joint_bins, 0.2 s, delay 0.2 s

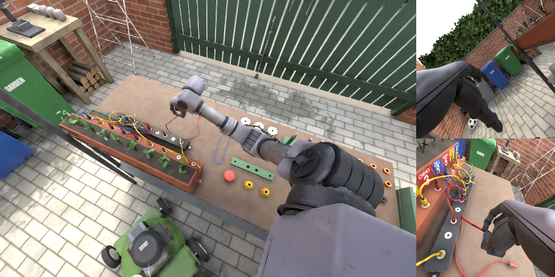R joints 18 31 95 31 -81 21, 549 -441 130, -8 20 -98, 96 -26 -13, 0, tips 14 39 108, 21 53 110, 5 45 63, -12 42 57, -28 39 52. L joints -30 24 129 1 -27 15, 416 322 138, 55 1 -83, -82 16 -54, 96, tips 15 12 123, 26 -105 124, 5 -106 125, -16 -106 122, -40 -102 103. Torso joints 526. Base. Head -63 60. Camera 190 -59 782, 23 -44 -87, -89 -45 0

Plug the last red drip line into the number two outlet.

125 134 115 179 144 129 0 128 125 130 129 131 130 128 128 130 128 127 130 128 128 129 128 128 128 128 128 128 255 128 128 128 128 128 128 128 128 128 128 128 128 128 128 128 128 128 128 128 128 128
